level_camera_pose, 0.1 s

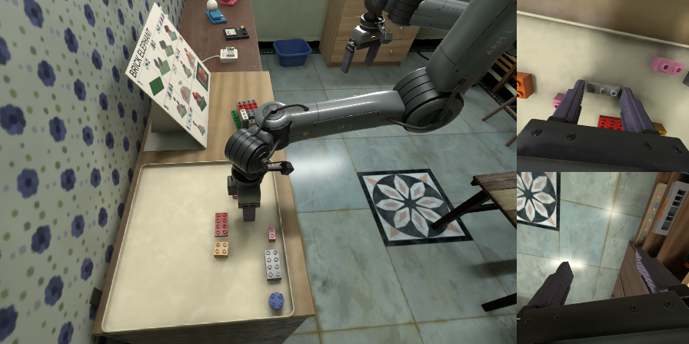R 355 482 854, 0 100 0, -89 0 -45, 94. L -10 581 342, 0 100 0, 7 0 -100, 53. Base. Camera 609, 2 79 61, 100 -3 0
R589620464500600500411500455094 L497645335500600500507500400053 B500500500

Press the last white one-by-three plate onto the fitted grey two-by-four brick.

L497646335500600500507500400053
